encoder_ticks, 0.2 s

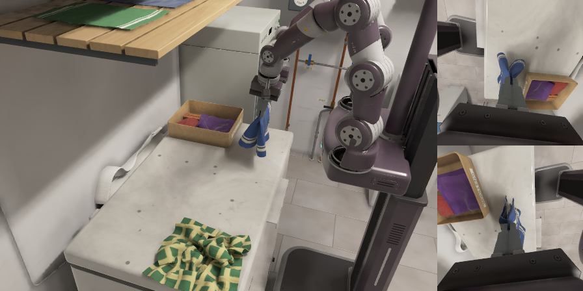R joints -18 -1 18 116 7 40 -79, 370 -66 236, 11 12 -99, -99 -1 -11, 4. L joints -20 3 10 119 6 39 -74, 370 62 237, 12 -12 -99, 99 0 12, 3. Torso joints 737. Base. Camera 149 1155 812, 27 -79 -54, -94 -33 2
1846,2034,2249,3364,2133,2502,1151,4,1815,2079,2167,3405,2119,2488,1201,3,737,0,0,2048

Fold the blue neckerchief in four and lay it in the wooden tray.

1840,2036,2248,3361,2128,2503,1160,1,1822,2077,2168,3408,2122,2487,1194,5,737,0,-51,2048
